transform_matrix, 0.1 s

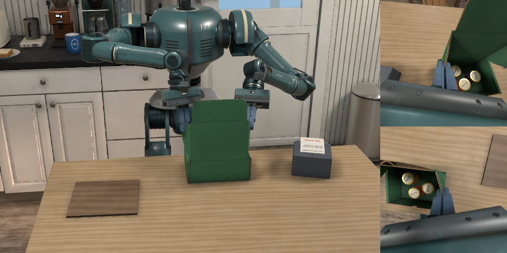R 556 -60 1032, 28 8 -96, 31 -95 1, 2. L 549 147 1026, 74 -22 -64, -29 -96 -1, 2. Base. Camera 1940 -184 1655, -91 9 -41, 11 99 -1
right matrix: 0.910 0.308 0.277 0.556 0.299 -0.951 0.077 -0.060 0.287 0.013 -0.958 1.032; gripper: 0.002
left matrix: 0.610 -0.291 0.737 0.549 -0.195 -0.957 -0.217 0.147 0.768 -0.011 -0.640 1.026; gripper: 0.002
base: 0.000 0.000 0.000

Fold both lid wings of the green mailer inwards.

right matrix: 0.931 0.155 0.331 0.549 0.151 -0.988 0.039 -0.052 0.333 0.013 -0.943 1.030; gripper: 0.000
left matrix: 0.605 -0.137 0.784 0.543 -0.092 -0.991 -0.101 0.138 0.791 -0.011 -0.612 1.022; gripper: 0.000
